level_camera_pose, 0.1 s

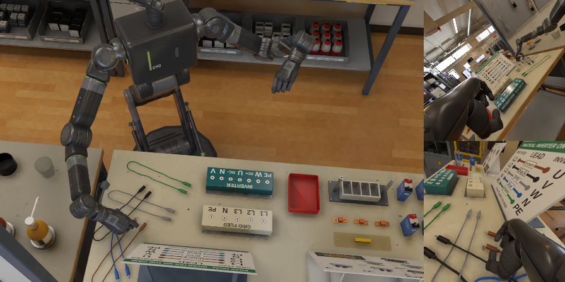R -301 1680 688, 24 91 35, 83 0 -56, 11, tips 17 29 107, 18 65 108, 6 44 74, -10 40 66, -21 39 59. L 269 1461 1143, -22 91 -36, 46 42 78, 10, tips 17 -29 106, 18 -65 107, 6 -43 74, -10 -40 66, -22 -39 59. Base. Camera 1716, 1 85 53, 100 -1 0
R425920422524591535583500444011t500500500i500500500m500500500r500500500l500500500 L567865536478591464546542578010t500500500i500500500m500500500r500500500l500500500 B500500500

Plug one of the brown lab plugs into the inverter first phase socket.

R426921422524591535582500443006t500505500i500495500m500501500 L567865536478591464546542578011r500501500
